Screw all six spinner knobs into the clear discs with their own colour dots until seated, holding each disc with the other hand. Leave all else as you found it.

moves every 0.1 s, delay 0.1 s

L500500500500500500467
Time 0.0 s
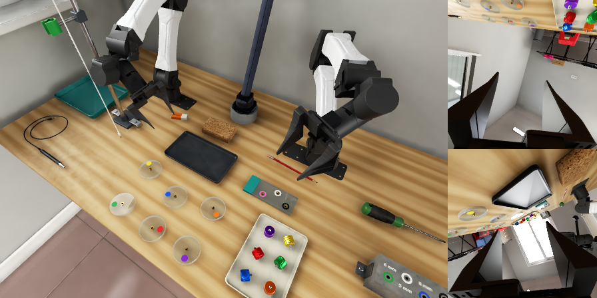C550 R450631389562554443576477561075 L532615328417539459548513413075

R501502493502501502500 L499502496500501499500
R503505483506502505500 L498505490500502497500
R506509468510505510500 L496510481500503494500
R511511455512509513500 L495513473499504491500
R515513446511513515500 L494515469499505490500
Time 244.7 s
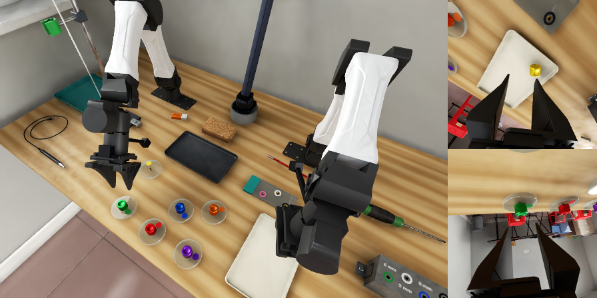C550 R430638337492566426599500489042 L536638304494599509600506497042

R510496553501492500500 L514507491506481486500
R513499554500491500500 L508505495503489492500
R514501555500490500500
R514501555499490500500
R513500554500491500500
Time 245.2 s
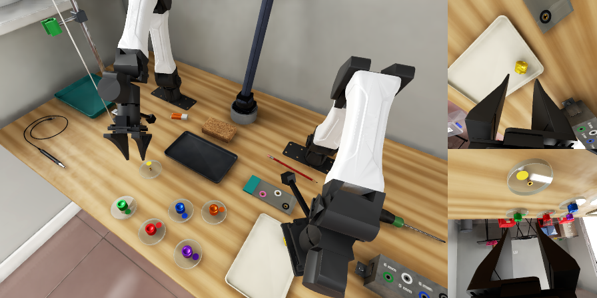C550 R435637359502566425600500503042 L539640303504599515599494514042

R511501547500492500500
R510501538500493500500
R508502527500495500500 L501500498
R505502518500497500500
R502501510
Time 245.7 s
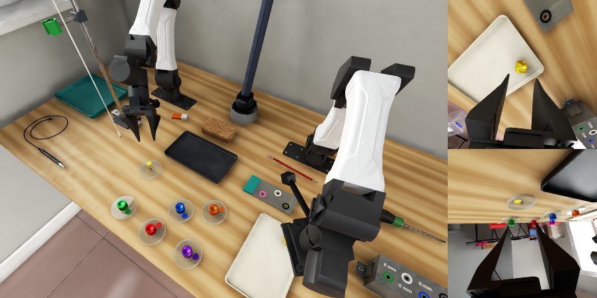C550 R439636374509566425599500512042 L539640303503599514599495514042

R501501505
hold
hold
L502505499
L502511500
L502519502501500499500
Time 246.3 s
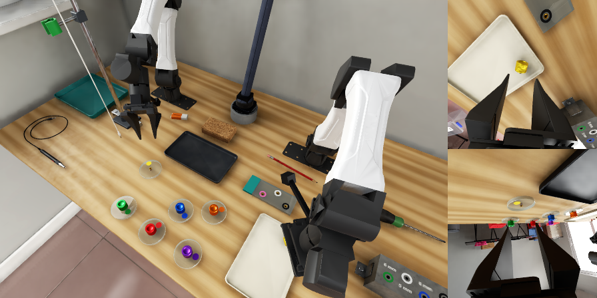C550 R439636375509565425599500512042 L539640302503599514599495514042

L502525504
L502527504502500499500
L501526503
L501523503501500499500
L500519503
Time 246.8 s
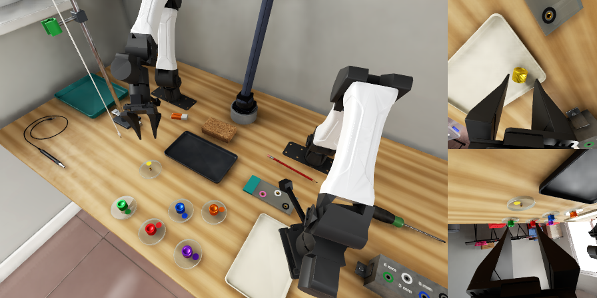C550 R439636375509565425599500512042 L539649304504599516599494513042

L500514503
L500510503
L500506502
L500504502501500499500
hold
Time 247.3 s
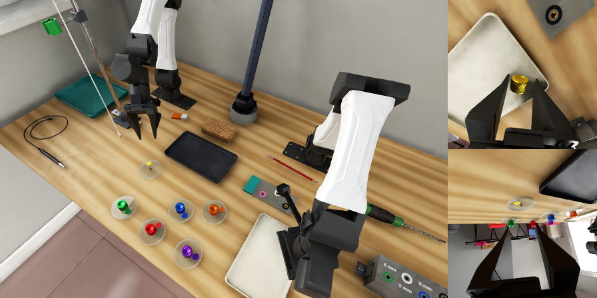C550 R439636375509565425599500512042 L539654304504599516599494513042

L499502501500500499475
hold
hold
hold
hold
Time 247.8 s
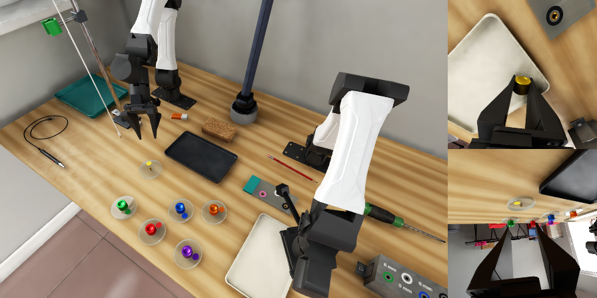C550 R439636375509565425599500512042 L539654304505599516599493513024

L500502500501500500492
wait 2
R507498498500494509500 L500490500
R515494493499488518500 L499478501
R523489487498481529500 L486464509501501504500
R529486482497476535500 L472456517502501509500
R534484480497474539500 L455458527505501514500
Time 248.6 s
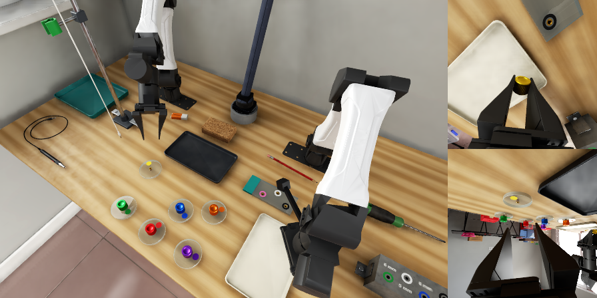C550 R446634371504566425591529530042 L535645307501598518599496512024

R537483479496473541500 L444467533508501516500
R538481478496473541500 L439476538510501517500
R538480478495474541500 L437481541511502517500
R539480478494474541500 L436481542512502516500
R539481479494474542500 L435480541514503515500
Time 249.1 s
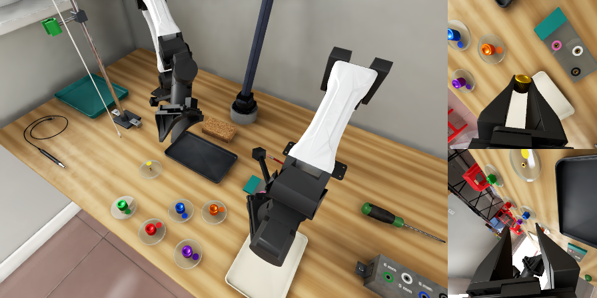C550 R461626362495561421541574554042 L510635322479592532598519511024

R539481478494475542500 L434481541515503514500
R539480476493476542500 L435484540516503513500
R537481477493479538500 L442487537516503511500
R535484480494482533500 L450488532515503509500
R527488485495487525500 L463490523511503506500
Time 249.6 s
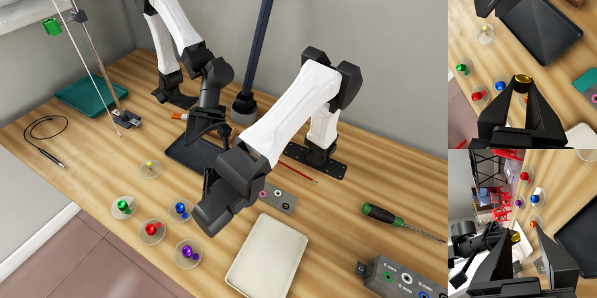C550 R477619353491548413474583549042 L484628338465577553593534513024

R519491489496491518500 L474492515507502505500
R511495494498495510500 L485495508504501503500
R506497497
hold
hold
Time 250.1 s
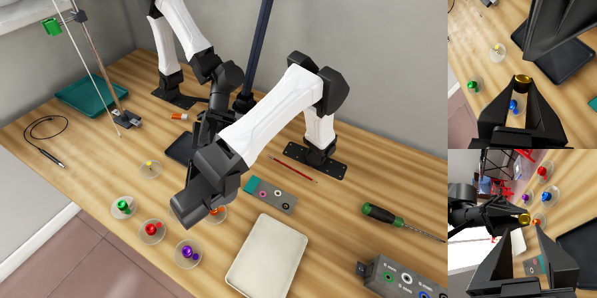C550 R482617351490545411457579544042 L478626342463573558592536513024

R501502494500498500500
R500506489501497499500
R499510483502496497500
R495513478502496497500
R496512477
R498508479
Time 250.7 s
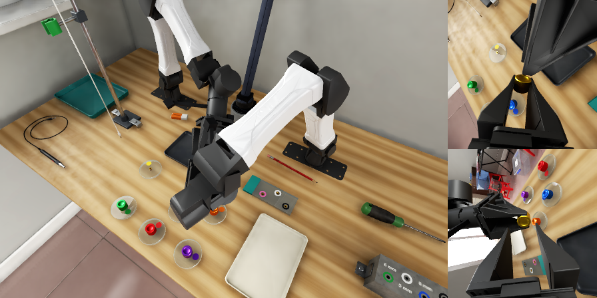C550 R481621345496547412457579544042 L478626342463573558592536513024

R501504484
R500502489
hold
hold
R501500498
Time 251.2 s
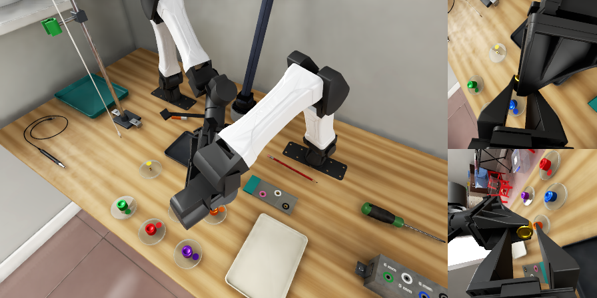C550 R480623340496547412457579544042 L478626342463573558592536513024

R501500498500499500475
hold
R501500498
R503498497499499499500
hold
R503498498499499499492
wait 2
R502498497 L497499502501500500524
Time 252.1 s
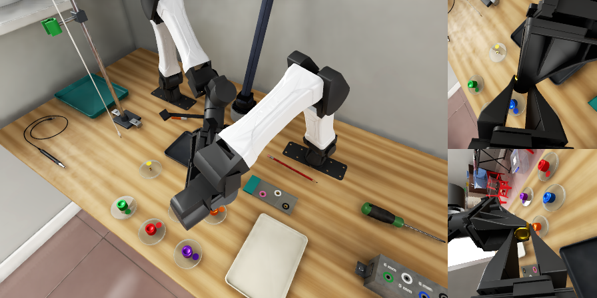C550 R480623340496547412457579544024 L478626342463573558592536513024

hold
hold
hold
R503496500 L498502498
R503493506 L497505493
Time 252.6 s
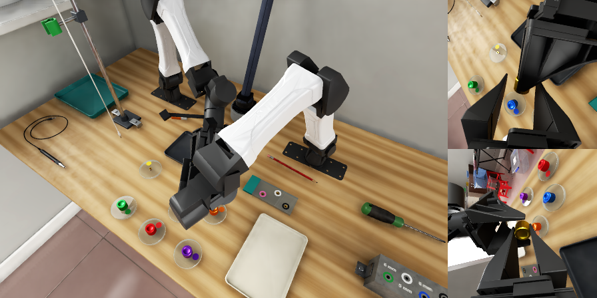C550 R480623341496547412457579544024 L478626342463573558592536513048

R503490511 L496509489
R503488517 L496510483
R498492517502500500500 L502509485497503501460
R488500514509501503500 L510506493491509503460
R475511512518502504500 L521504504483518504460
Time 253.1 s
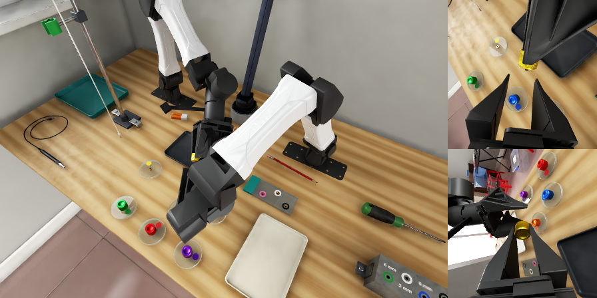C550 R479621346496550414456577547024 L478630337465574557592538507020

R463520511527502505500 L532503509476526504500
R452523512533504502500 L540502515471533505500
R448523514536506499500 L543501517469536505500
R448524515537508495500 L544502517469537504500
R449526515538509491500 L544502517469536504500
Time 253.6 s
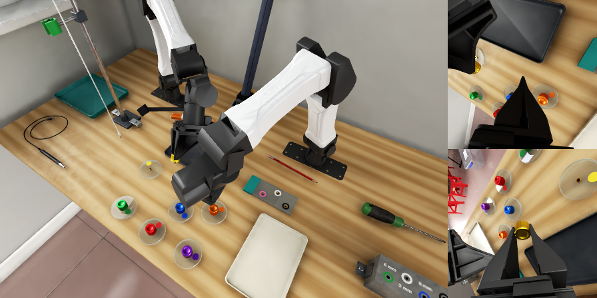C550 R461631351491585447458545579024 L493632342479592534579536451000

R449528516538511487500 L543503517469537503500
R450527516537513485500 L541502517467538502500
R458526515530512485500 L528504518465541501500
R470526511521509489500 L509506520463542500500
R482523508513506493500 L485510520464541499500
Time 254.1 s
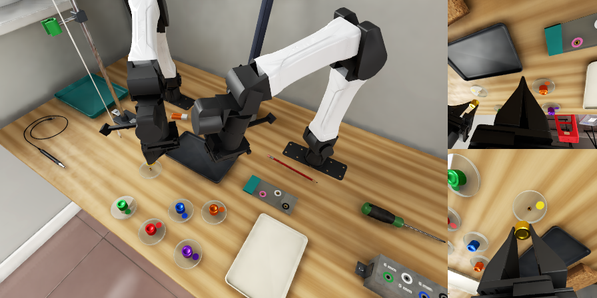C550 R442644357505600494477507597024 L506633350484599495533500406000

R490518504 L463514520466537499500
R495511501 L447515521468533499500
L438515522470530499500
L433513522471528499500
L431513519471527499500
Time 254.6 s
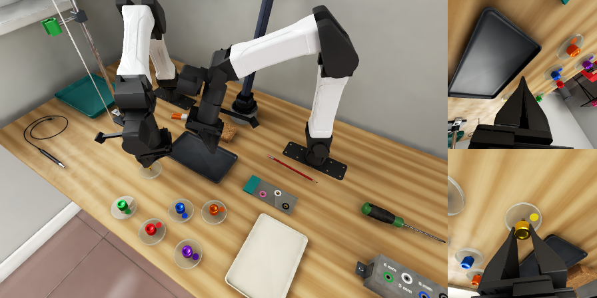C550 R439648358507600499480503598024 L485639358474587459485455412000

L432514518471526499500
L434514518471524500500
L436515516473522500500
L439517512475518500500
L448519504481514500500
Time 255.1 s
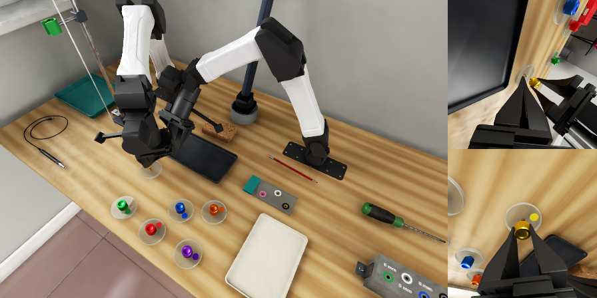C550 R439648358507600499480503598024 L459644365457568441462427444000

L462520495
L476517492495504500500
L485512490
L491507492
hold
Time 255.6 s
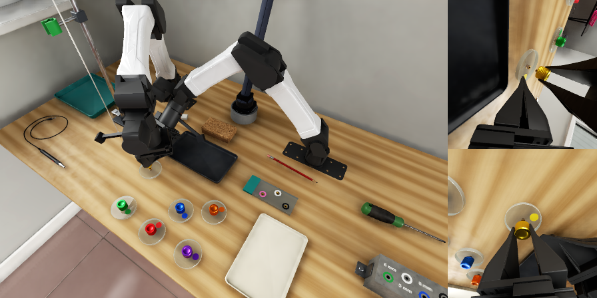C550 R439648358507600499480503598024 L445651363451560437457420458000

hold
hold
R501504500500500501500 L496503495500500501500
R502504500499500502500 L495505493
R501504501 L496508493
R502503501499500502500 L499511496
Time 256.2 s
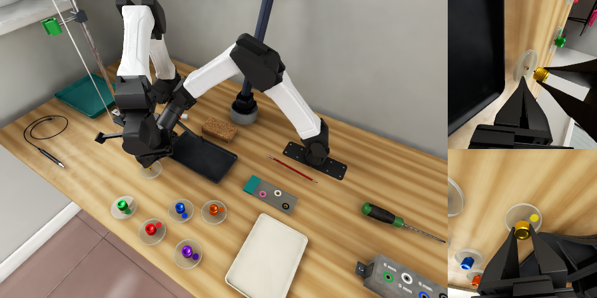C550 R440649358506600498480503598024 L444652361450559437458420457000

L501512498
L501511499
L502511500501500498500
L503515501502500497500
L505522501503501495500
L507529501505501493500
L509538505507502491500
L511545506508503490500
L511546506508503490500
hold
